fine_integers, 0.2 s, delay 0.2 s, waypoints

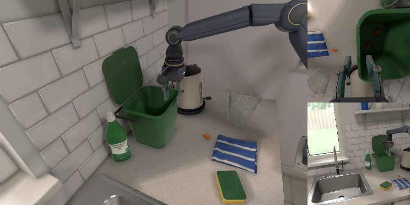R 597 125 1123, 7 2 -100, 97 22 8, 38. Camera 259 586 1477, 58 -61 -54, -76 -64 -10
59668,12543,112258,19333,24158,941,3779

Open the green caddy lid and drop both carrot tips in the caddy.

59761,12574,110458,19282,24114,1059,3780
